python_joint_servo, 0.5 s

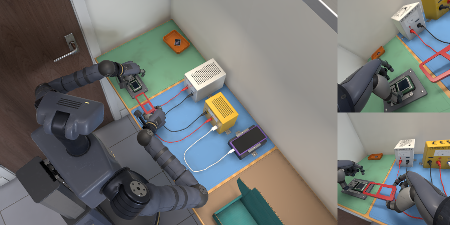R joints 43 24 -84 122 -3 -70 122, 413 96 925, 12 70 -71, 99 -17 0, 29, tips 15 17 125, 15 76 125, 6 45 63, -10 43 56, -22 41 51. L joints 2 44 -8 124 33 -71 21, 475 281 913, 8 -1 -100, -98 16 -9, 43, tips 15 -7 121, 15 -86 123, 6 -43 74, -10 -40 66, -21 -39 59. Torso joints 743. Base. Camera 22 -471 2372, 28 32 -91, 74 -67 0
right.servo_j([0.743, 0.419, -1.474, 2.128, -0.058, -1.228, 2.135])
right.gripper.move(0.029)
right.move_thumb(0.015, 0.017, 0.125)
right.move_index(0.015, 0.076, 0.125)
right.move_middle(0.006, 0.045, 0.063)
right.move_ring(-0.010, 0.043, 0.056)
right.move_little(-0.022, 0.041, 0.051)
left.servo_j([0.027, 0.772, -0.146, 2.169, 0.568, -1.235, 0.373])
left.gripper.move(0.043)
left.move_thumb(0.015, -0.007, 0.121)
left.move_index(0.015, -0.086, 0.123)
left.move_middle(0.006, -0.043, 0.074)
left.move_ring(-0.010, -0.040, 0.066)
left.move_little(-0.021, -0.039, 0.059)
torso.move(0.743)
base.move(0.000, 0.000, 0.000)

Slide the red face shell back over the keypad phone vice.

right.servo_j([0.775, 0.213, -1.473, 1.918, -0.038, -1.220, 2.138])
right.gripper.move(0.014)
right.move_thumb(0.018, 0.039, 0.121)
right.move_index(0.017, 0.053, 0.121)
right.move_ring(-0.011, 0.042, 0.056)
right.move_little(-0.021, 0.041, 0.051)
left.servo_j([-0.101, 0.770, 0.008, 2.078, 0.563, -0.791, 0.259])
left.gripper.move(0.047)
left.move_thumb(0.015, -0.004, 0.123)
left.move_index(0.015, -0.089, 0.124)
